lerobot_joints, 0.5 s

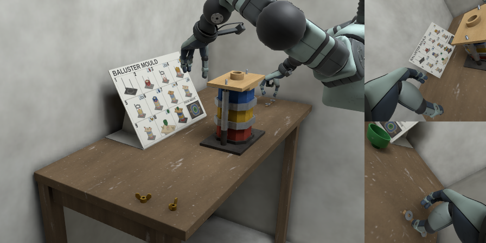R joints 129 82 24 97 23 6 -79, 475 -472 64, 4 1 -100, 100 0 4, 38, tips 12 14 105, 20 64 106, 5 65 105, -8 34 56. L joints 156 68 52 122 66 -13 -55, 439 276 328, 1 -1 -100, -93 37 -1, 66, tips 13 0 105, 20 -78 106, 5 -78 106, -9 -34 55. Torso joints 751. Base. Camera -103 1221 598, 49 -79 -36, -85 -53 0
{"right_j1.pos": 128.8, "right_j2.pos": 81.8, "right_j3.pos": 23.5, "right_j4.pos": 96.6, "right_j5.pos": 23.1, "right_j6.pos": 5.7, "right_j7.pos": -78.9, "right_grip.pos": 47, "right_thumb_x.pos": 12.5, "right_thumb_y.pos": 14.2, "right_thumb_z.pos": 104.6, "right_index_x.pos": 20.0, "right_index_y.pos": 64.3, "right_index_z.pos": 105.6, "right_middle_x.pos": 5.2, "right_middle_y.pos": 64.8, "right_middle_z.pos": 104.9, "right_ring_x.pos": -8.4, "right_ring_y.pos": 33.9, "right_ring_z.pos": 56.0, "left_j1.pos": 156.4, "left_j2.pos": 68.0, "left_j3.pos": 52.3, "left_j4.pos": 121.9, "left_j5.pos": 66.3, "left_j6.pos": -13.0, "left_j7.pos": -54.9, "left_grip.pos": 81, "left_thumb_x.pos": 12.6, "left_thumb_y.pos": -0.2, "left_thumb_z.pos": 104.6, "left_index_x.pos": 19.9, "left_index_y.pos": -78.3, "left_index_z.pos": 105.8, "left_middle_x.pos": 5.5, "left_middle_y.pos": -78.3, "left_middle_z.pos": 105.7, "left_ring_x.pos": -8.6, "left_ring_y.pos": -33.9, "left_ring_z.pos": 55.4, "t1.pos": 750.8, "forward.pos": 0.0, "left.pos": 0.0, "turn_left.pos": 0.0}

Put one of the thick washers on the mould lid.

{"right_j1.pos": 126.1, "right_j2.pos": 80.5, "right_j3.pos": 22.9, "right_j4.pos": 96.0, "right_j5.pos": 19.6, "right_j6.pos": 5.8, "right_j7.pos": -78.3, "right_grip.pos": 47, "right_thumb_x.pos": 12.6, "right_thumb_y.pos": 14.7, "right_thumb_z.pos": 104.5, "right_index_x.pos": 20.0, "right_index_y.pos": 64.4, "right_index_z.pos": 105.6, "right_middle_x.pos": 5.2, "right_middle_y.pos": 64.9, "right_middle_z.pos": 104.9, "right_ring_x.pos": -8.4, "right_ring_y.pos": 33.7, "right_ring_z.pos": 56.4, "left_j1.pos": 156.9, "left_j2.pos": 69.6, "left_j3.pos": 51.4, "left_j4.pos": 121.7, "left_j5.pos": 67.5, "left_j6.pos": -12.0, "left_j7.pos": -56.1, "left_grip.pos": 82, "left_thumb_x.pos": 12.8, "left_thumb_y.pos": -0.3, "left_thumb_z.pos": 104.6, "left_index_x.pos": 19.9, "left_index_y.pos": -78.5, "left_index_z.pos": 105.8, "left_middle_x.pos": 5.5, "left_middle_y.pos": -78.5, "left_middle_z.pos": 105.8, "left_ring_x.pos": -8.6, "left_ring_y.pos": -33.9, "left_ring_z.pos": 55.5, "t1.pos": 750.8, "forward.pos": 0.0, "left.pos": 0.0, "turn_left.pos": 0.0}
